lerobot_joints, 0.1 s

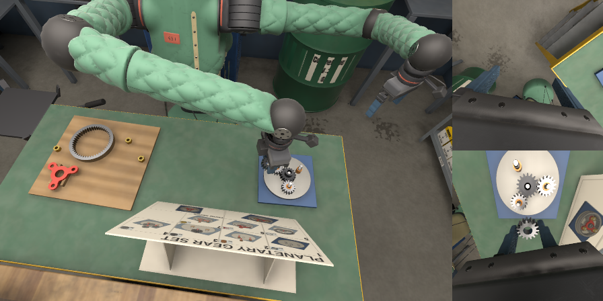R joints 115 -5 -104 78 -63 81 -23, 705 325 106, 0 0 -100, 98 18 0, 41. L joints 128 99 -103 112 -86 115 -135, 494 705 129, 0 0 -100, 50 -87 0, 110. Torso joints 479. Camera 1044 203 746, -50 -1 -86, -4 100 2
{"right_j1.pos": 114.6, "right_j2.pos": -5.0, "right_j3.pos": -103.6, "right_j4.pos": 78.1, "right_j5.pos": -62.6, "right_j6.pos": 80.7, "right_j7.pos": -22.7, "right_grip.pos": 37, "left_j1.pos": 128.1, "left_j2.pos": 98.5, "left_j3.pos": -103.2, "left_j4.pos": 112.4, "left_j5.pos": -85.8, "left_j6.pos": 114.5, "left_j7.pos": -134.6, "left_grip.pos": 100, "t1.pos": 479.5}

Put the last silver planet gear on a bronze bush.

{"right_j1.pos": 113.3, "right_j2.pos": -10.8, "right_j3.pos": -102.1, "right_j4.pos": 71.6, "right_j5.pos": -63.0, "right_j6.pos": 82.5, "right_j7.pos": -28.0, "right_grip.pos": 28, "left_j1.pos": 128.1, "left_j2.pos": 98.5, "left_j3.pos": -103.2, "left_j4.pos": 112.5, "left_j5.pos": -85.8, "left_j6.pos": 114.5, "left_j7.pos": -134.5, "left_grip.pos": 100, "t1.pos": 479.6}
